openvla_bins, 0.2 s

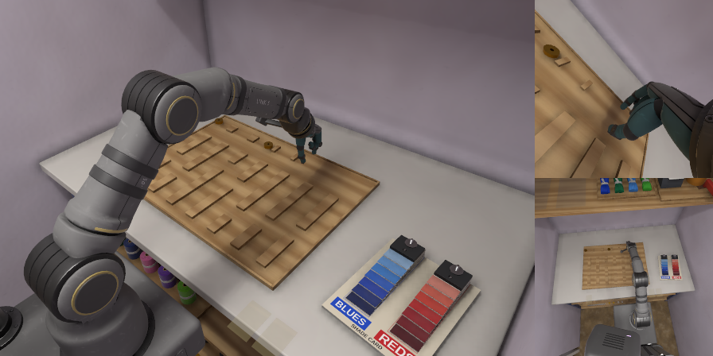R 104 -58 991, 5 79 62, 65 -49 58, 21, tips 13 16 104, 13 63 105, 5 37 62. Base. Camera 651, -4 -79 -62

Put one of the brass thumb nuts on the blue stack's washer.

106 109 153 128 128 128 75 128 128 128 128 128 128 128 128 128 128 128 128
